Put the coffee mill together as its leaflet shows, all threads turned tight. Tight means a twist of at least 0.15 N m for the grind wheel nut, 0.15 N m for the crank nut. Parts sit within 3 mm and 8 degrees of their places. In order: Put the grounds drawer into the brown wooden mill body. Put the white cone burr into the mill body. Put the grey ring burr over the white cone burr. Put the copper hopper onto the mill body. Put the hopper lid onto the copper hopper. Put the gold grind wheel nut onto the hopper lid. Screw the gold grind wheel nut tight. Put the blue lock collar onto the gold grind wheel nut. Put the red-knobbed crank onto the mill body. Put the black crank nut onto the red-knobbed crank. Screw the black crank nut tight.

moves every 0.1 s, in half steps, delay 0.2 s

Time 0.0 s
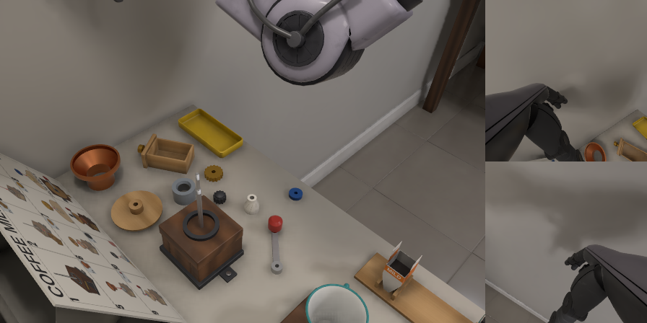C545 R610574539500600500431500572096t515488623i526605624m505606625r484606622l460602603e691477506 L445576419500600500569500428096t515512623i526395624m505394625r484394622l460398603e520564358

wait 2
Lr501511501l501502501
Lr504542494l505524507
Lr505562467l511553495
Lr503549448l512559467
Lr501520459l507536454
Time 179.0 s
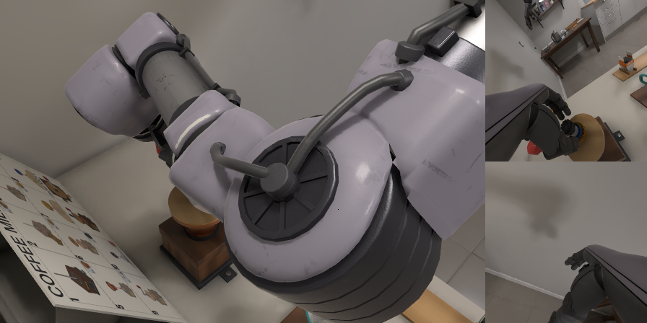C545 R640574501500600500448500585096t515488623i526605624m505606625r484606622l460602603e713477452 L485624365499600501433500426040t515481624i523426625m505426625r489459564l473462557e512552287

L546478511500480500500t500509500i501492500m500492500
L562486515500474500500
L570488517501472498500i500498500
L570488517501472498500
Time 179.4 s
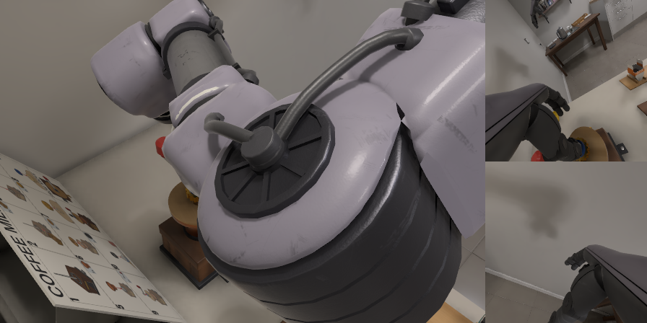C545 R640575501500600500448500585096t515488623i526605624m505606625r484606622l460602603e713477452 L493618367499600500441499419061t515491624i524415625m505415625r489460566l473462559e509543281

L560490516502476501500
L547492514502482501500
L534496509501486498500
L518498505
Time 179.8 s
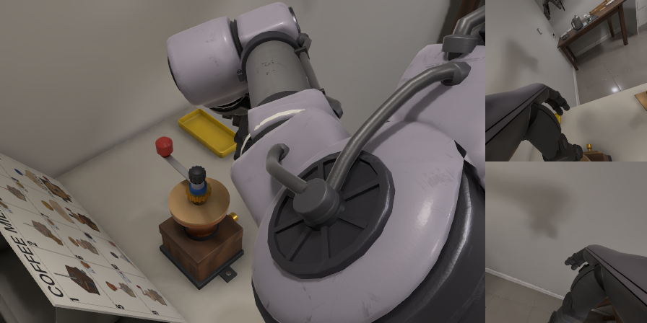C545 R640574501500600500448500585096t515488623i526605624m505606625r484606622l460602603e713477452 L507615371499600501458500409064t515493624i524414625m505414625r489460566l473462559e515544275

L508498502500498500500
L500500500
hold
hold
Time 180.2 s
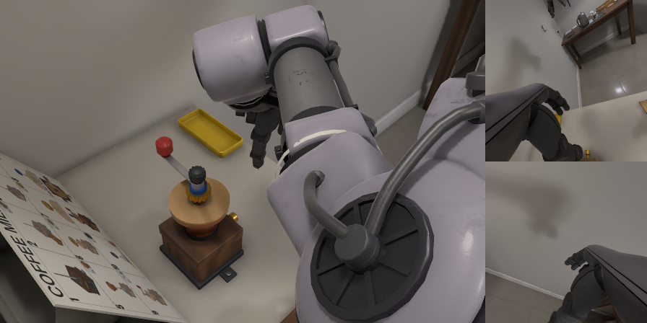C545 R640574501500600500448500585096t515488623i526605624m505606625r484606622l460602603e713477452 L511614372499600501462500407064t515493624i524414625m505414625r489460566l473462559e520548273

hold
hold
hold
hold
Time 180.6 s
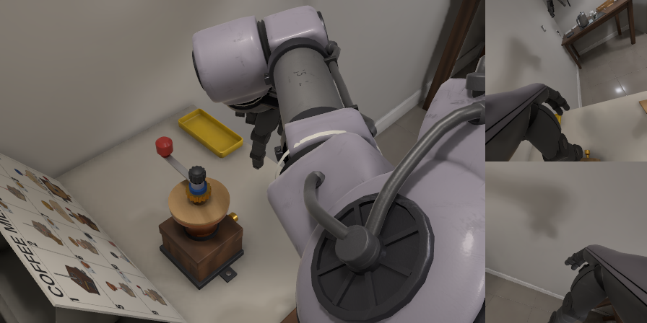C545 R640574501500600500448500585096t515488623i526605624m505606625r484606622l460602603e713477452 L511615371499600501462500407064t515493624i524414625m505414625r489460566l473462559e520548273

hold
hold
hold
hold
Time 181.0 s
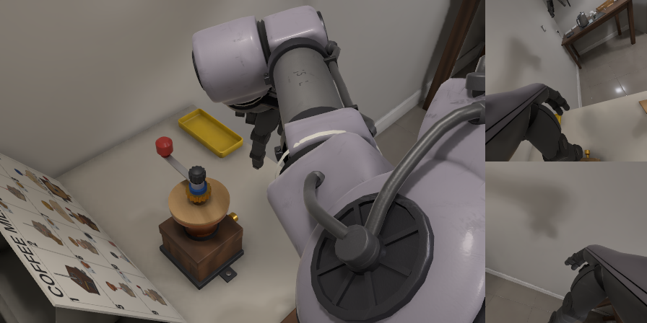C545 R640574501500600500448500585096t515488623i526605624m505606625r484606622l460602603e713477452 L511615371499600501462500407064t515493624i524414625m505414625r489460566l473462559e520548273

done
